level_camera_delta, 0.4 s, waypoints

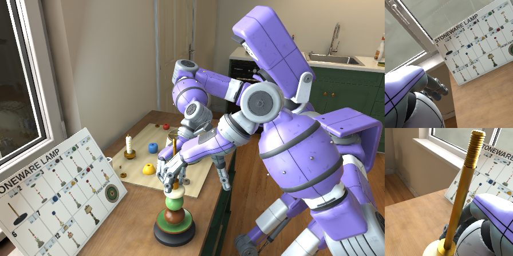R -40 521 695, 13 92 -37, -95 0 -32, 18, tips 15 30 124, 24 63 125, 6 63 125, -10 42 56. L 23 359 475, 0 100 0, 100 0 -9, 96, tips 15 12 123, 21 -106 124, 4 -106 125, -13 -107 122. Base. Camera 722, 1 44 90, 100 -3 0

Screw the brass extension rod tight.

R500500498500592500486t502515496i499493498m500494498r500499501 L500501500500498500500 B500500500
